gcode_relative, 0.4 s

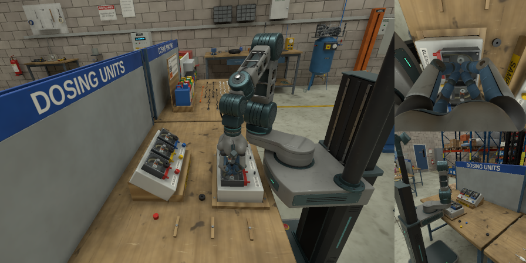R 333 80 124, -2 0 -100, 61 -79 -1, 8, tips 0 -12 157, 16 0 157, 0 15 158, -12 0 158. Base. Camera 447 685 612, 2 -89 -46, -100 1 -5

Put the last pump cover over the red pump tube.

G91 G1 X0.2 Y0.3 Z1.2 A0.0 B-0.1 C-0.5 S9.6
M100 (thumb) 0.0 -13.4 6.0
M100 (index) 14.6 -2.0 5.6
M100 (middle) -2.0 21.0 10.1
M100 (ring) -16.6 -2.0 7.5
